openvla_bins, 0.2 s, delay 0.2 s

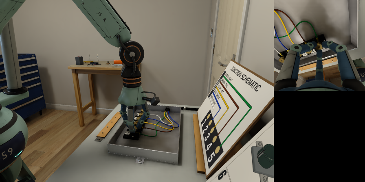R -11 123 603, 3 95 31, -94 13 -32, 17, tips 0 -17 146, 14 8 146, -14 8 146. Base. Camera 343, -3 -95 -31

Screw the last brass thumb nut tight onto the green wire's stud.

128 128 128 128 121 126 39 128 128 128 128 128 128 128 128 128 128 128 128
